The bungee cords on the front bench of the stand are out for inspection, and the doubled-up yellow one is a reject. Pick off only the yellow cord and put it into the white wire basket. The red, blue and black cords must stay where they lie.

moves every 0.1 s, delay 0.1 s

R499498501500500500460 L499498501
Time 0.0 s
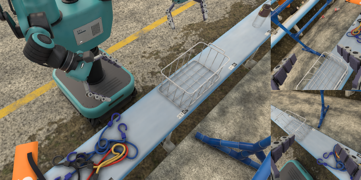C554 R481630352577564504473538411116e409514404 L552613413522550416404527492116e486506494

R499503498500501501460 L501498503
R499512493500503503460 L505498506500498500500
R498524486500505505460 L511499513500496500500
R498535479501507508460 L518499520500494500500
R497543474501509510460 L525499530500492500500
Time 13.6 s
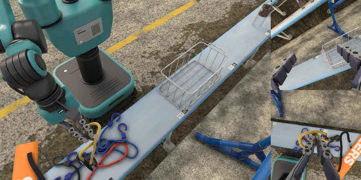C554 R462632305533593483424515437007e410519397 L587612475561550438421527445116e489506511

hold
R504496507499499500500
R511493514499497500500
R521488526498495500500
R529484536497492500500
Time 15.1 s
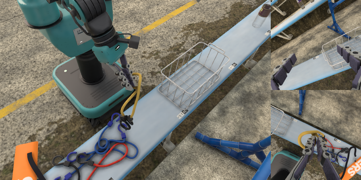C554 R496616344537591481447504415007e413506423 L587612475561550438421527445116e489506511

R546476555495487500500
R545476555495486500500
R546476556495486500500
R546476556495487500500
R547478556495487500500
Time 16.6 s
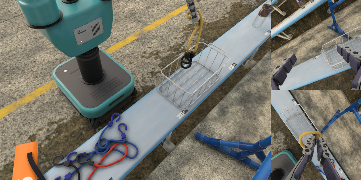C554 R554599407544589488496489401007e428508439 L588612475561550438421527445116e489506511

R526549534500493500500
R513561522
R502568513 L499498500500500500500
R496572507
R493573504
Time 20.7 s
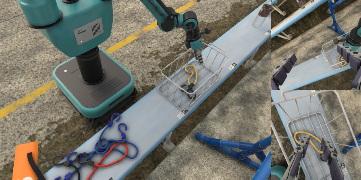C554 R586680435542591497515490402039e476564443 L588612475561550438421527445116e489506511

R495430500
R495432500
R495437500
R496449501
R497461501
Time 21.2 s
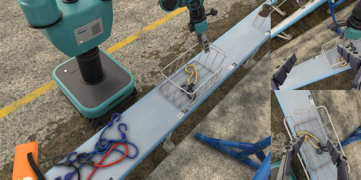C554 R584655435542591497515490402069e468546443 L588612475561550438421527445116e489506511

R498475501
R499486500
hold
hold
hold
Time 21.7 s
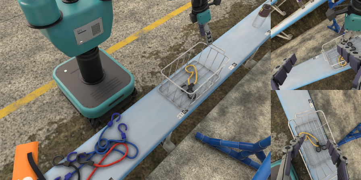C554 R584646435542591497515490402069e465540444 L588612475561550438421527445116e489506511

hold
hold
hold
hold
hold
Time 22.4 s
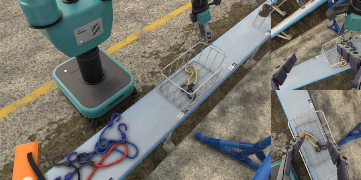C554 R584645435542591497515490402069e465540444 L588612475561550438421527445116e489506511

done
